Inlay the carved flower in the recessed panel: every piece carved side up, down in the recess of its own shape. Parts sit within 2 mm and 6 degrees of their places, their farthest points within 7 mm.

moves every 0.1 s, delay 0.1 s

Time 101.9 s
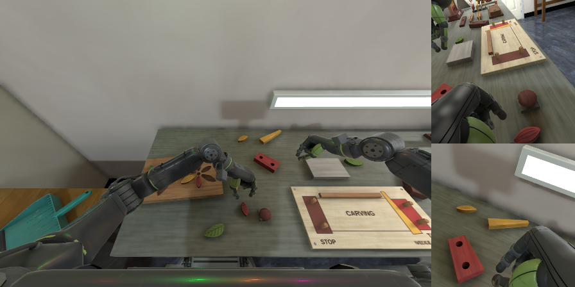C549 R584617335463593498496500600000t515538624i516556626m507543574r490540566l479539560e631570241 L526633300509591460401503485022t515478624i515427626m506457574r490460566l479461560e430609290 E500549

hold
hold
L501502491
L503507484
L503514482501499500500
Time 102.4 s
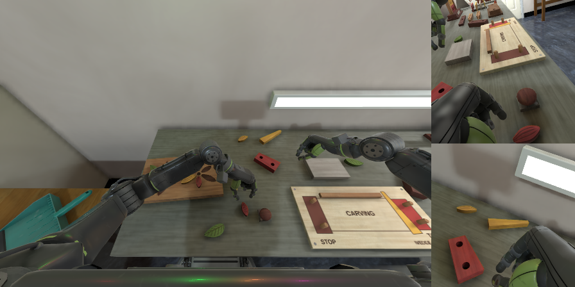C549 R584617335463593498496500600000t515538624i516556626m507543574r490540566l479539560e631570241 L527634299509591460401503485022t515478624i515427626m506457574r490460566l479461560e430610289 E500549

L502518484
L501518490
L500514497
L499507499
L499502500
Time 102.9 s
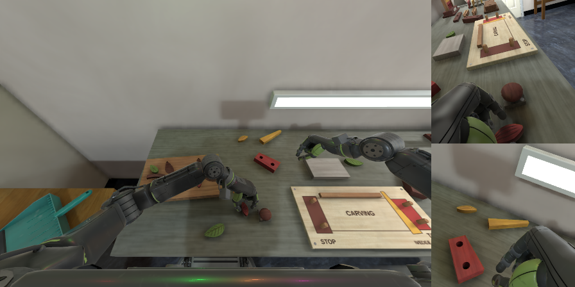C549 R584617335463593498496500600000t515538624i516556626m506543574r490540566l479539560e631570241 L528643293509591460401503484022t515478624i515427626m506457574r490460566l479461560e430614284 E500549

hold
hold
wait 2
L499498499
hold
hold
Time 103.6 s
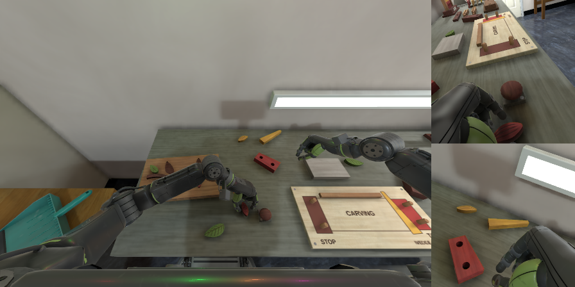C549 R584617335463593498496500600000t515538624i516556626m506543574r490540566l479539560e631570241 L528644293509591461401503484022t515478624i515427626m506457574r490460566l479461560e430615284 E500549

hold
Lt500495500i500506500
hold
Li500507499
Lt500496500i500507499
Lt500496500
Lt500496500i500504500
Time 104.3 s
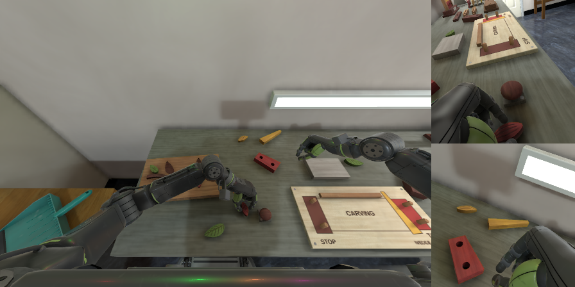C549 R584617335463593498496500600000t515538624i516556626m506543574r490540566l479539560e631570241 L528644293509591461401503484012t515473624i516435625m506457574r490460566l479461560e430615284 E500549

Lt500498499
Lt500492498i501508498m500500498r500499498l500499498
Lt501486496i502514495m500500497r500500497l501500497
Lt501484495i502516494m500500497l501500497
Lt502483495i503516494m500500497r500500497l501500497
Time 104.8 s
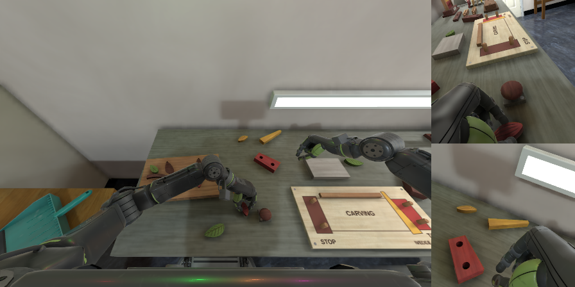C549 R584617335463593498496500600000t515538624i516556626m506543574r490540566l479539560e631570241 L528644293509591461401503484009t515471624i516438625m506457573r491460565l479461558e430615284 E500549

Lm500500497r500500497
Lm500500497l500500498
Lm500500497r499500497l500500498
hold
L499493499t502483495m500500497r500499497l500499498
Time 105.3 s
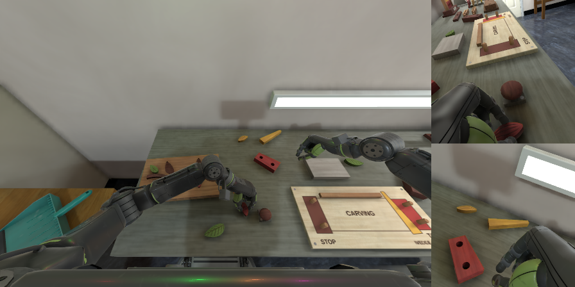C549 R584617335463593498496500600000t515538624i516556626m506543574r490540566l479539560e631570241 L528644293509591461401503484008t515471624i517439625m506456568r490460560l479461554e430615284 E500549

L499484499
L498473501500498499500m500500497r500499498l500499498
L496463503500496500500
L492465506500491500500
L489475508500486500500m500499499r499499499l500499499
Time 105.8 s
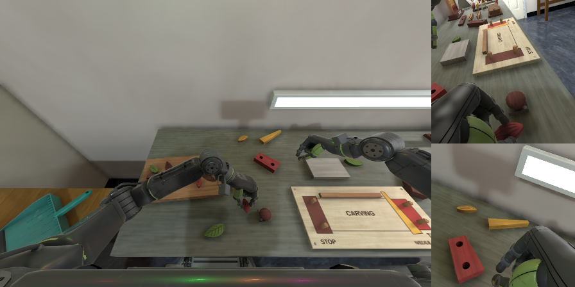C549 R584617335463593498496500600000t515538624i516556626m506543574r490540566l479539560e631570241 L528633294510592461402503481008t515471624i517439625m506456564r490459557l479459552e429612287 E500549

L487486510500483500500
L486494511500482500500
L486498511500481500500t503483495r500498499
L486499511500481500500
L487500511500482500500
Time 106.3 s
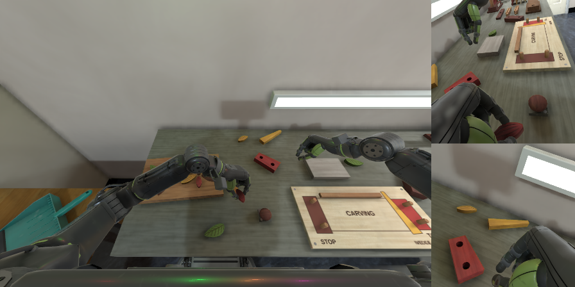C549 R584617335463593498496500600000t515538624i516556626m506543574r490540566l479539560e631570241 L522626300522592466413503451009t515471624i517439625m506455563r490458556l478458551e422612284 E500549

L487500511500482500500
L487499511500482500500
L487499511500482500500
L486500511500482501500
L487500511500482501500
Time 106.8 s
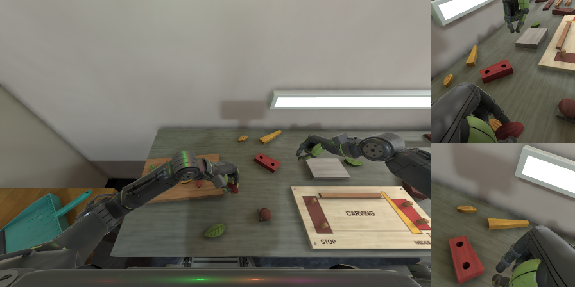C549 R584617335462593498496500600000t515538624i516556626m507543574r490540566l479539560e631570241 L515626307533591476435503424009t516471624i517439625m506455563r490457556l478458551e417615278 E500549

L487499511500482500500
L487499511500482500500
L487499511500482500500
L488499510500482500500
L488499510500482500500
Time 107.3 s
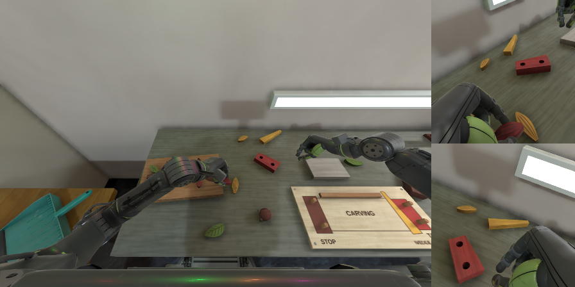C549 R584617335463593498496500600000t515538624i516556626m506543574r490540566l479539560e631570241 L508626314539591488465502406009t516471624i517439625m506455563r490457556l478458551e416618272 E500549

L487500511500482500500
L487500511500482500500
L488499511500482501500
L488499511500482501500
L488500511500482500500
